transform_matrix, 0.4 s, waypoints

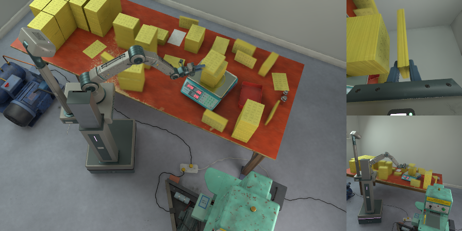R 245 -786 318, 25 -97 2, -2 1 100, 21. Base. Camera -993 -492 1940, 46 -4 -89, -2 -100 3
matrix: 0.967 -0.017 0.253 0.245 0.253 0.014 -0.967 -0.786 0.013 1.000 0.017 0.318; gripper: 0.021
base: 0.000 0.000 0.000

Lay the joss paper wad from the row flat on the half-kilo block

matrix: 0.967 -0.019 0.253 0.223 0.253 0.016 -0.967 -0.802 0.014 1.000 0.020 0.267; gripper: 0.008
